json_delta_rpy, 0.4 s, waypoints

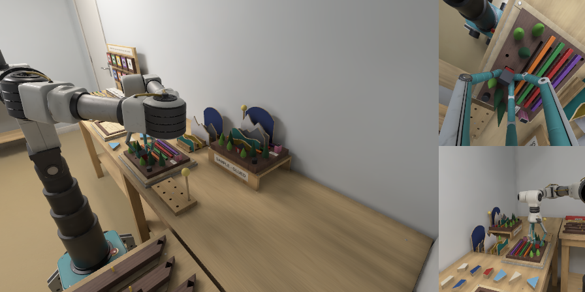R 328 -153 66, 0 0 -100, 100 -1 0, 15, tips 0 -31 201, 5 2 199, -6 2 200. Base. Camera 31 -996 554, 56 67 -48, 76 -65 -2

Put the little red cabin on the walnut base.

{"arm": {"position": {"x": 0.2, "y": -3.1, "z": -3.9}, "rotation": {"roll": 4.3, "pitch": 0.2, "yaw": 0.0}, "grip": 0.00, "thumb": {"thumb_x": 0.0, "thumb_y": 8.1, "thumb_z": -1.6}, "index": {"index_x": -5.0, "index_y": -6.4, "index_z": -2.6}, "middle": {"middle_x": 5.7, "middle_y": -6.2, "middle_z": -2.8}}, "base": {"forward": 0.0, "left": -0.1, "turn_left": 0.0}}
